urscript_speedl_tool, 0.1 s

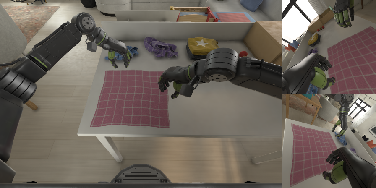R 106 412 308, 0 100 1, -70 0 71, 32, tips 15 23 125, 21 70 125, 4 70 125, -12 71 122, -28 73 109. L -96 426 478, 0 100 0, -97 0 -23, 32, tips 15 -23 125, 21 -71 125, 4 -70 125, -13 -71 122, -28 -73 109. Base. Head 0 54. Camera 1375, 0 81 59, 100 0 0

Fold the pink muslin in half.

speedl(in_tool([0.158, 0.060, 0.030, -0.03, 0.03, -0.61]), a=5) # right
rq_move(170) # right
set_thumb([0.000, 0.000, 0.000]) # right
set_index([0.000, 0.000, 0.000]) # right
set_middle([0.000, 0.000, 0.000]) # right
set_ring([0.000, 0.000, 0.000]) # right
set_little([0.000, 0.000, 0.000]) # right
speedl(in_tool([-0.025, -0.073, 0.032, 0.05, -0.01, 0.09]), a=5) # left
rq_move(169) # left
set_thumb([0.000, 0.000, 0.000]) # left
set_index([0.000, 0.000, 0.000]) # left
set_middle([0.000, 0.000, 0.000]) # left
set_ring([0.000, 0.000, 0.000]) # left
set_little([0.000, 0.000, 0.000]) # left
set_base([0.000, 0.000, 0.00])
set_head([0.00, 0.00])
